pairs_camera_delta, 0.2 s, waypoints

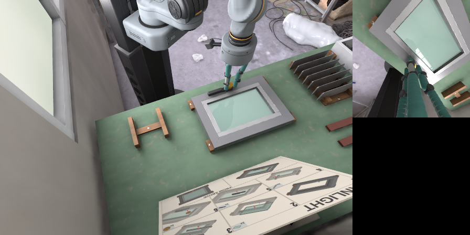R 200 -128 747, 9 50 86, 32 81 -50, 25. Base. Camera 661, -9 -50 -86

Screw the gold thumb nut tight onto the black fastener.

position x=+0 y=+1 z=+2 rotation rx=+0.6 ry=+3.2 rz=+5.6 grip=-8 | base forward=+0 left=+0 turn_left=+0.0
